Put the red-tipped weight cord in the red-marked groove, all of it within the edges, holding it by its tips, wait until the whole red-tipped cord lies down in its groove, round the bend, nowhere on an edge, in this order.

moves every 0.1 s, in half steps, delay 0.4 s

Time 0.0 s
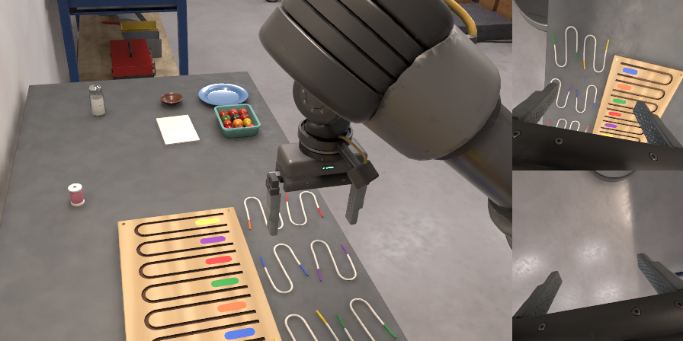C533 R690622499500600500404500473110e742546468 L530618395500600500404500473110e523525337

hold
R504504498 L501504502
R502516499e502516499 L501516502e501516502
R500534500e498534501 L500532500e502534499
R498548501e498548501 L499548498e499548498
R498558501e499554503 L499558498e495552503
R500552500e501550502 L500554500e496550502
R500548500e500548500 L500548500e498548501
R500542500e500544500 L500542500e500544500
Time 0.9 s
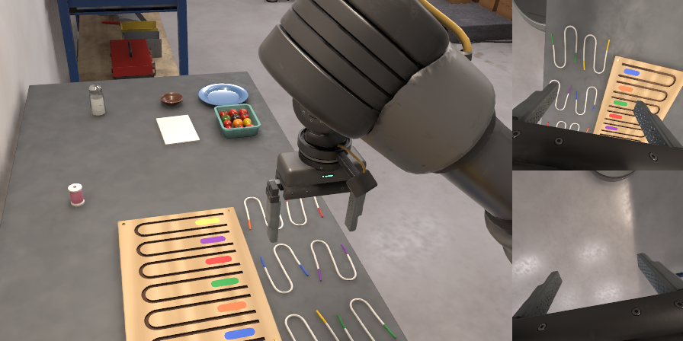C533 R690626499500600500404500473110e742549468 L530623395500600500404500473110e523528337

R500544500e500544500 L502542499e500544500
R500542500e500542500 L500542500e500544500
R500540500e500542500 L500540500e502542499
R500532500e499536498 L500532500e505536497
R502518499e498522496 L502518499e507524496
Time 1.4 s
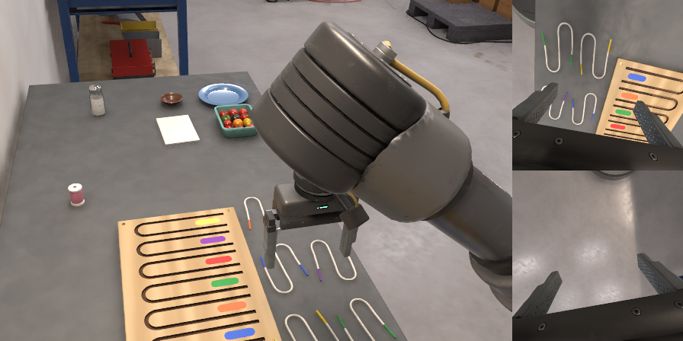C533 R690639499500600500404500473110e742562469 L530635395500600500404500473110e522541338

hold
hold
hold
hold
hold
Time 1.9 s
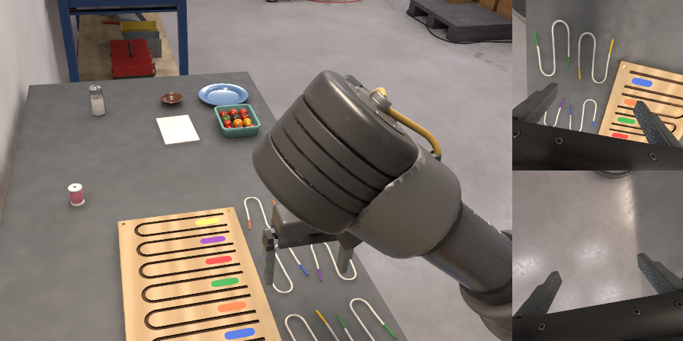C533 R690647499500600500404500473110e742571468 L530643395500600500404500473110e523550337

L499500507500500500460
R500500500 L501500518501502502460
L499500535503504501460
L498502551504504500460
L498500572506506499460
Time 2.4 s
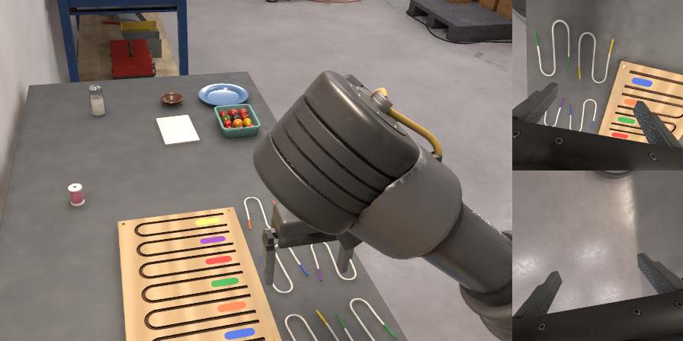C533 R690647499500600500404500473110e742571468 L530643395500600500404500473110e523550337

L499500590507508501460
L498498604507508501463
L498500613507510501500
L498502616510510501500e508508589
L499506617510510501500e503522588
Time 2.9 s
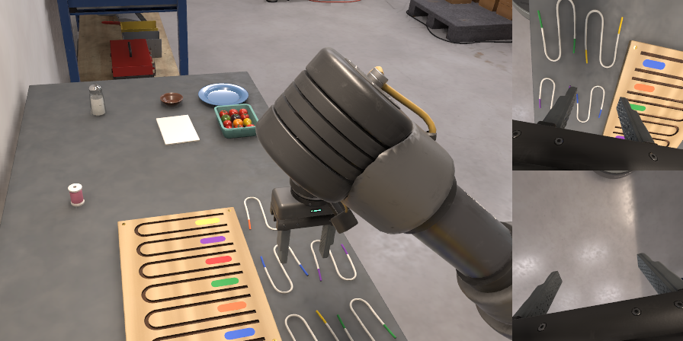C533 R690646499500600500404500473110e742571468 L529643407500600503403501477052e523549346

L498514616510510501500e499534585
L497524618510510501500e501540589
L497538618512510500500e499552590
L499548617510510501500e505556588
L497558614510510501500
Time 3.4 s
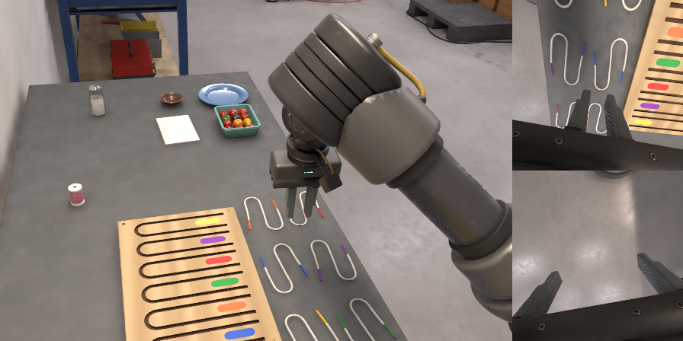C533 R690647499500600500404500473110e742571468 L529643433500600509401501484022e526549368

L496564609510510501500
L498564599510508501500
L498558583508506502500
L498548563506506503500e509556550
L497536545505504502500e497556531
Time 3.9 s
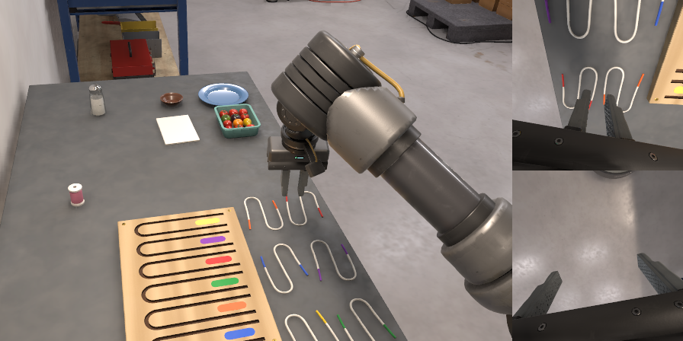C533 R690647499500600500404500473110e742571468 L528655465500599516400501493022e528561392

L498526526e494544517
L498516513503500501500
hold
L500500500
hold
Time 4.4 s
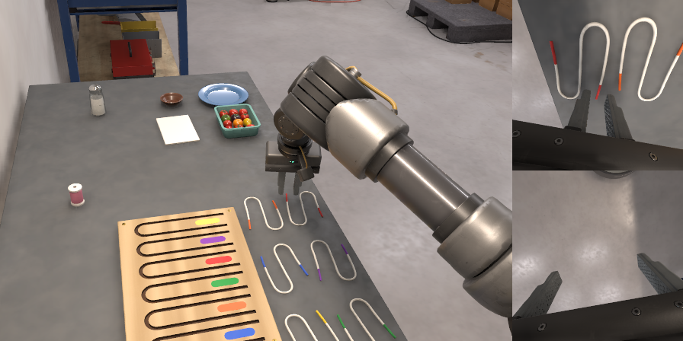C533 R690647499500600500404500473110e742571468 L527667482500598521400500499022e531575407

hold
hold
L500504500
L501508502
L499510503
L499510503
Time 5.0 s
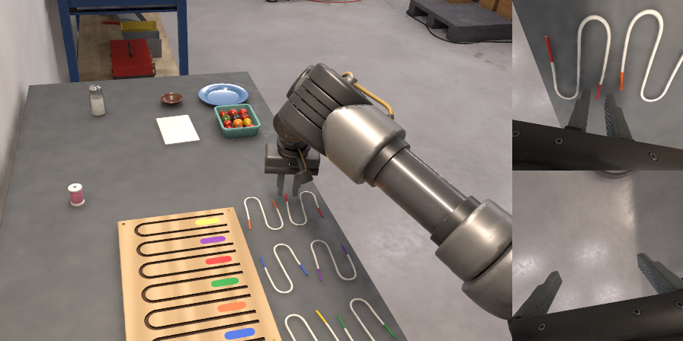C533 R690647499500600500404500473110e742571468 L527669483500598522400500499022e531578408

L501508502
L501508502
L500508500
L499510498
L501510497
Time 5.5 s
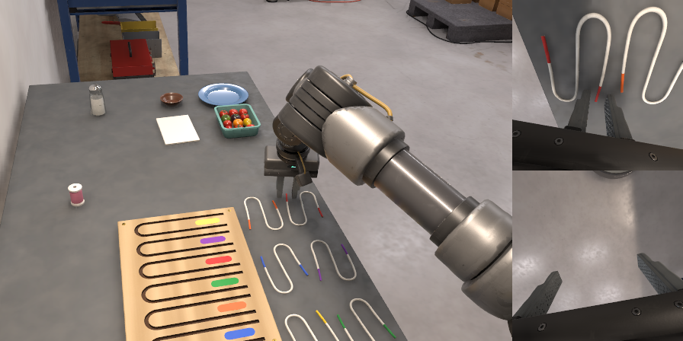C533 R690647499500600500404500473110e742571468 L527671483500598522400500499022e531579409

L500500500
hold
hold
hold
hold
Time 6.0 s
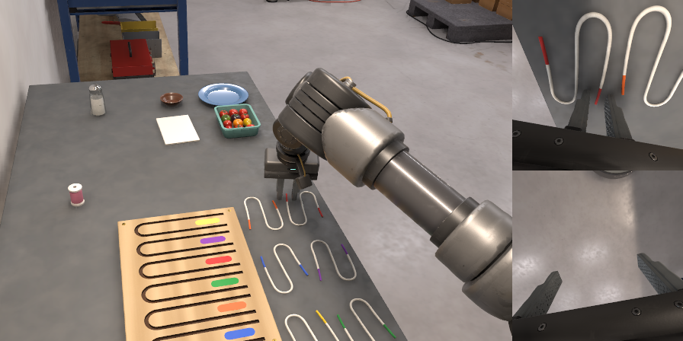C533 R690646499500600500404500473110e742571468 L527672483500597522400500499022e531580409

hold
L502500499500500500478
L502498499
hold
hold
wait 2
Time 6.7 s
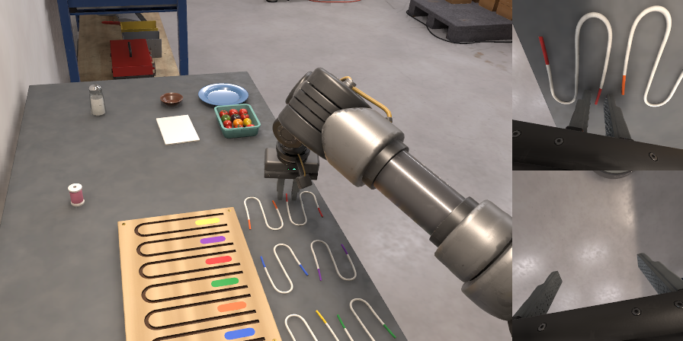C533 R690647499500600500404500473110e742571468 L527672483500598522400500499013e531580410

hold
L502488499
L504474498
L509448495
L516424491502500499500
L526402486504502498500
L534390479505502497500
L540384478507506496500
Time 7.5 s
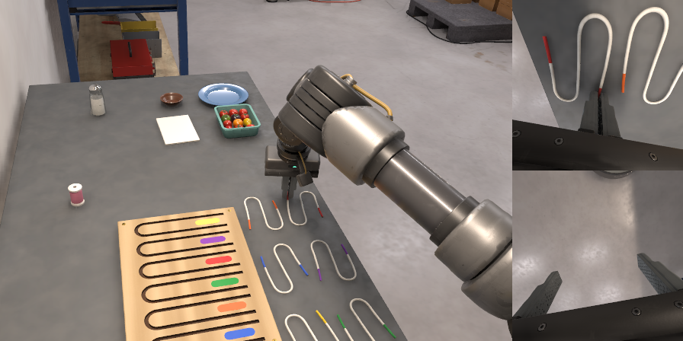C533 R690647499500600500404500473110e742571468 L528670483500598522400500499003e531578409

L544384476508512498500
L547384474509518500500e501444449
L546384475510522501500
L540386478510526501500
L534386483509528504500
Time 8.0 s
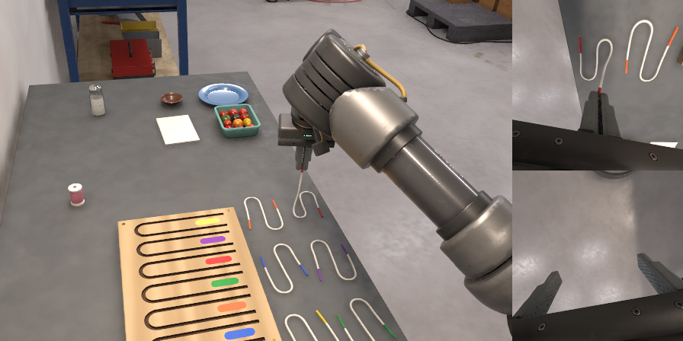C533 R690647499500600500404500473110e742571468 L534646479502597526400501500003e531564400

L525390488509530504500
L518396492510530506500
L511412494510530506500
L505426497511528508500
L502444499509528509500
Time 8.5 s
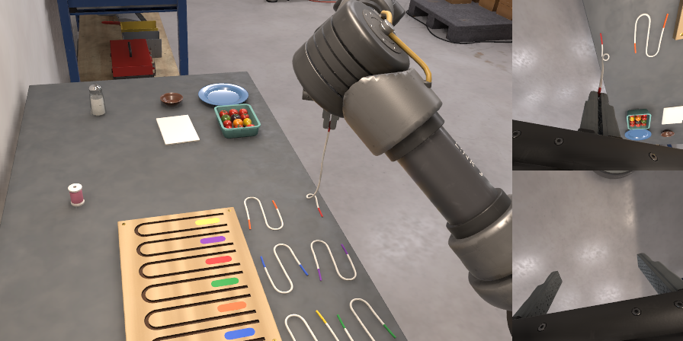C533 R690647499500600500404500473110e742571468 L545617474506594534402499520003e534550387

L502456499506528511500e511488494
L500464496504530511500e504496500
L498466492504528511500e503498501
L489468483502528512500e502494492
L480466477502528512500
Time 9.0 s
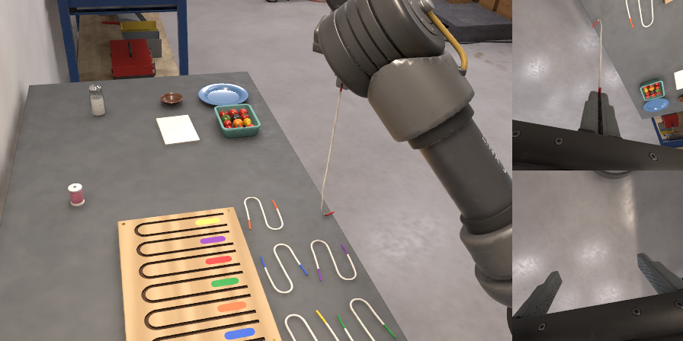C533 R690647499500600500404500473110e742571468 L547596472510591540410491543003e539541381

L469470469502528512500
L461474462503528514500
L449484453502528515500
L440494444501526518500
L428500437499526519500
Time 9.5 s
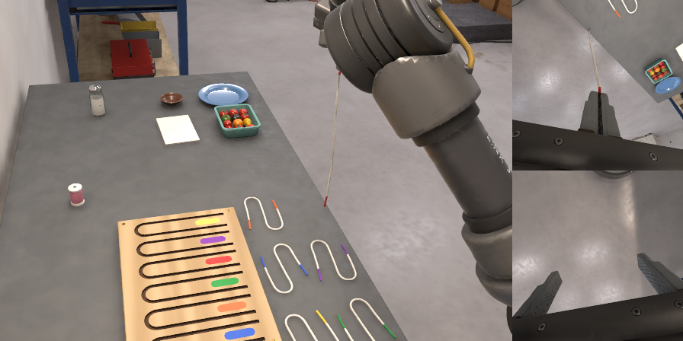C533 R690647499500600500404500473110e742571468 L546588470511591540426481564003e540539379

L424502432499526519500
L424500432497526520500
L428502435497526520500
L433500441496522518500
L441502448497518515500
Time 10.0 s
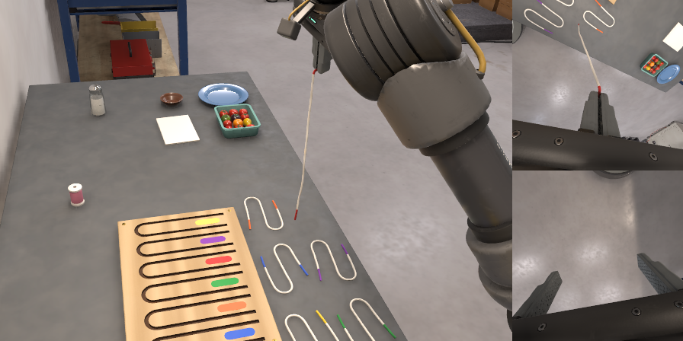C533 R690647499500600500404500473110e742571468 L534584459508592539444472578003e538537368

L451500456496512514500
L460502465497506511500
L470506475496502509500e495504491
L479512482497500506500
L483516489
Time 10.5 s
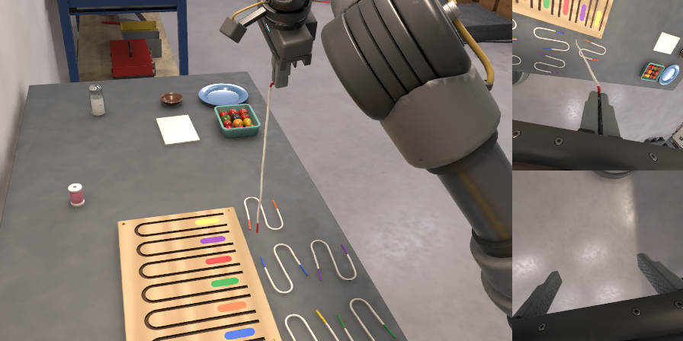C533 R690647499500600500404500473110e742571468 L515584442501593536469466589003e536536358

L486518492499500503500
L487514493499500503500
L485510494
L485504497
L485502497
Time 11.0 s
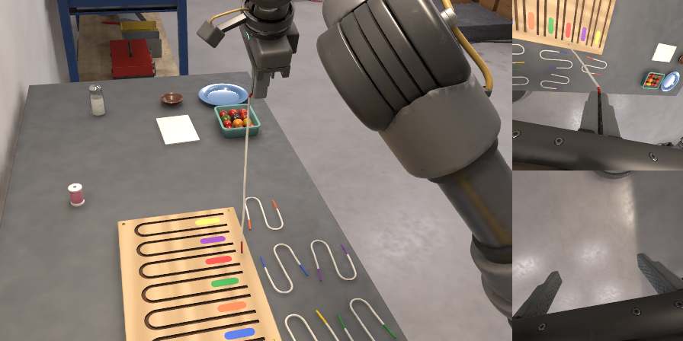C533 R690647499500600500404500473110e742571468 L508587436496594534473466590003e535537355

L485500497
L486498496
L492498498
hold
hold
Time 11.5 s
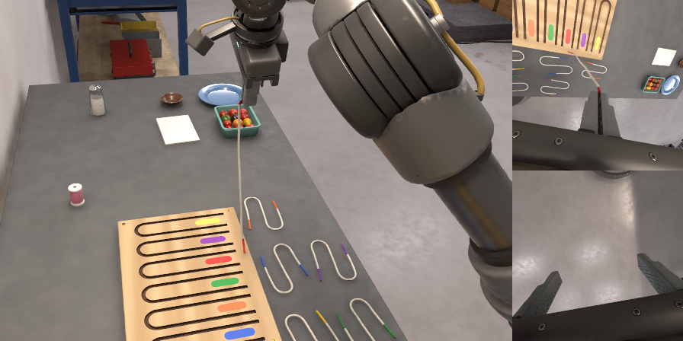C533 R690647499500600500404500473110e742571468 L504589435495594534474466590003e533538354

hold
hold
hold
hold
hold
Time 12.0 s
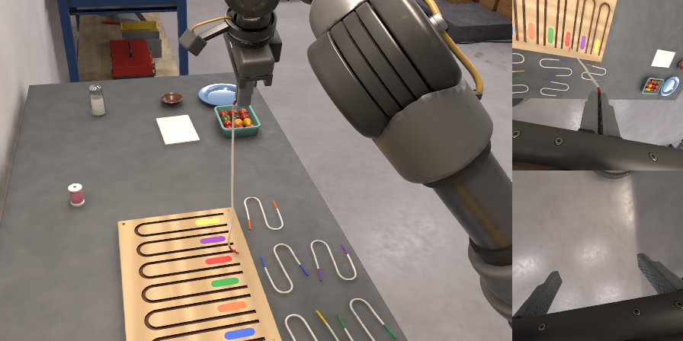C533 R690647499500600500404500473110e742571468 L502589434495594534474466590003e533538355

hold
hold
hold
hold
hold
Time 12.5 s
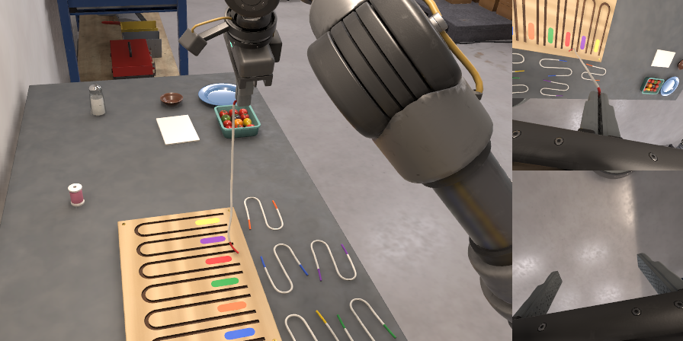C533 R690647499500600500404500473110e742571468 L502589434495594534474466590003e533538355

hold
hold
hold
hold
hold
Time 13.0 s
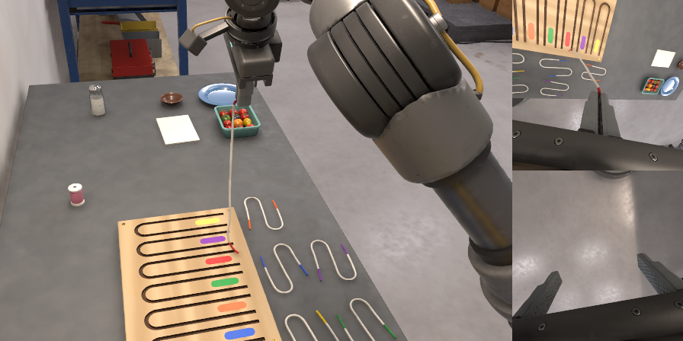C533 R690647499500600500404500473110e742571468 L502589434495594534474466590003e533538355

hold
hold
hold
hold
hold
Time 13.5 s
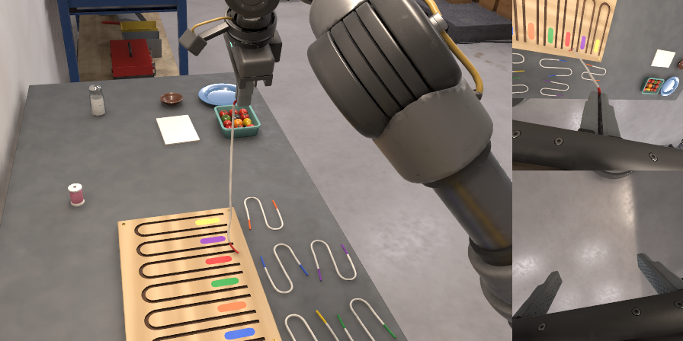C533 R690647499500600500404500473110e742571468 L502589434495594534474466590003e533538355

hold
hold
hold
hold
hold
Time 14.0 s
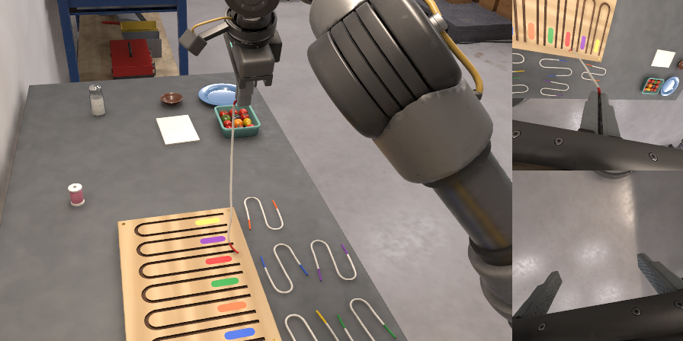C533 R690647499500600500404500473110e742571468 L502589434495594534474466590003e533538355

hold
hold
hold
L494506497
L488512495497500499500
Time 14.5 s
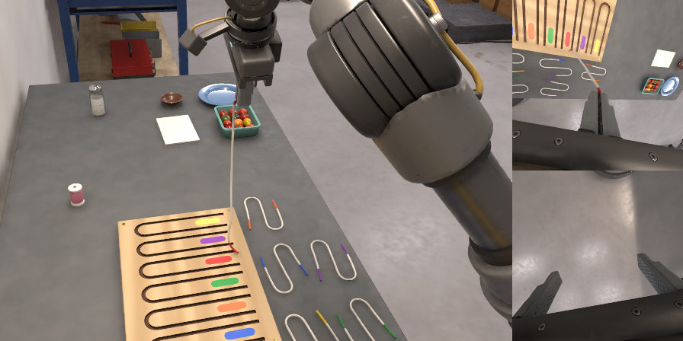C533 R690647499500600500404500473110e742571468 L502589434495594534474466590003e533538355

L483518494495500498500
L478520494494500497500
L473526492492500498500
L467532491492500498500
L457542487489500497500
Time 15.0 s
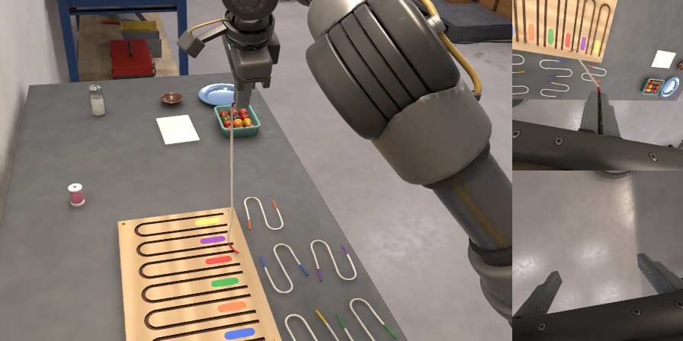C533 R690647499500600500404500473110e742571468 L501590434495594533474467591003e533538355

L447550486486500496500
L441558484485500497500
L438564484485500497500
L438564484484500495500
L437564482484500495500
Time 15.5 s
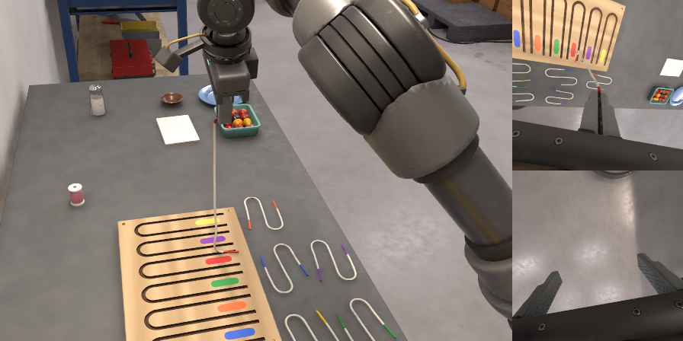C533 R690647499500600500404500473110e742571468 L494597431498596526473474593003e532541361

L437564482484500495500
L438564484485500497500
L441560484485500497500
L448554485487502498500
L458546482
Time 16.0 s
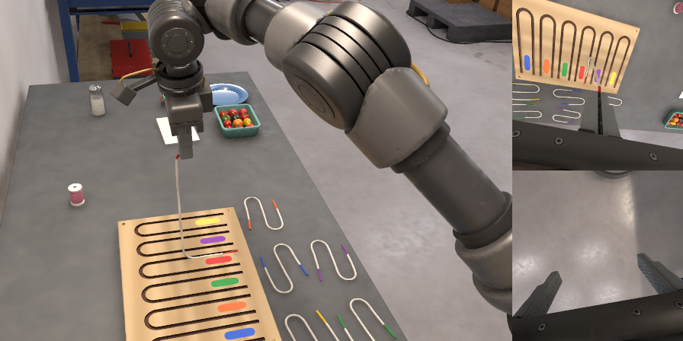C533 R690646499500600500404500473110e742571468 L480611428502599514472487595003e529549377

L469540476
L484534468
L499532464
L513532465
L524534473
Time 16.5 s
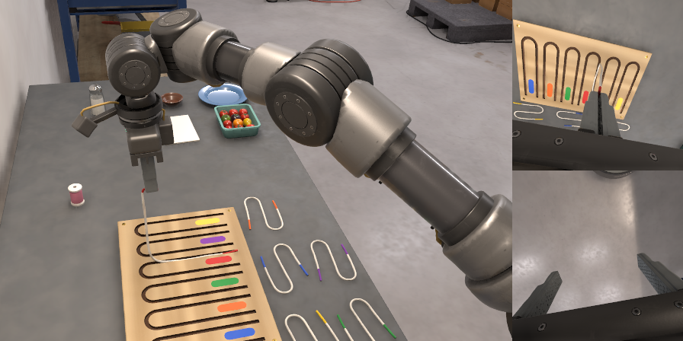C533 R690647499500600500404500473110e742571468 L465627423505600501473500596003e525564391

L532534484
L537532496501500497500
L538532507
L536534512502500495500
L537536514502500492500
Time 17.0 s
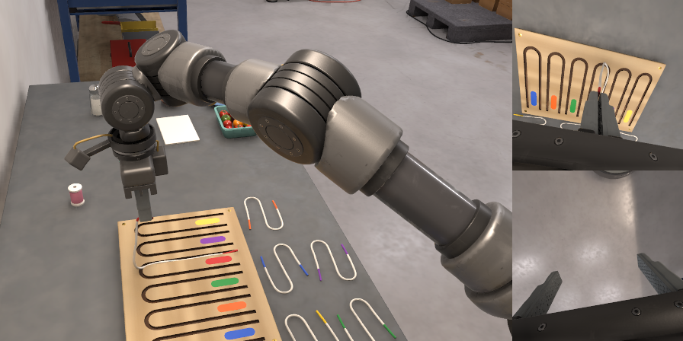C533 R690647499500600500404500473110e742571468 L465636415505600502473499596003e520563380

L542540514502500492500
L548548512501500490500
L553554514503500489500e477534479
L559558516505498488500
L559562516503498489500
